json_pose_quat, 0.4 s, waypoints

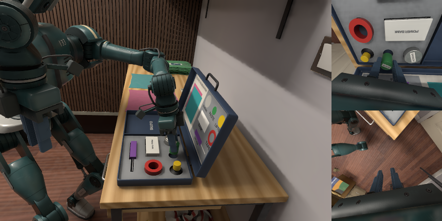R 442 -242 218, -1 -1 -100, 100 0 -1, 22. L 583 86 65, 25 8 -97, -35 94 -1, 29. Base. Camera 788 -405 474, -40 79 -47, 87 49 8
{"right": {"position": [0.442, -0.242, 0.218], "rotation": [0.000, -0.706, -0.708, 0.006], "gripper": 0.022}, "left": {"position": [0.583, 0.086, 0.065], "rotation": [0.130, -0.175, 0.976, 0.019], "gripper": 0.029}, "base": [0.000, 0.000, 0.000]}

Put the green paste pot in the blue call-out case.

{"left": {"position": [0.583, 0.088, 0.060], "gripper": 0.000}}
